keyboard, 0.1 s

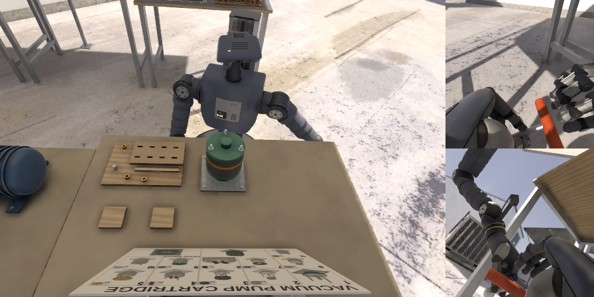R 107 1147 656, 85 48 -22, 47 -88 -11, 38, tips 15 20 125, 21 73 125, 4 73 125, -12 74 122, -27 76 109. L 170 1179 635, -62 78 8, 11 -2 99, 0, tips 14 -36 124, 16 -53 126, 7 -45 63, -10 -43 56, -22 -42 51. Base. Camera 1490, 5 75 66, 100 -6 0

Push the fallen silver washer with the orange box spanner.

R> d3 f2 x1 L> d1 r1
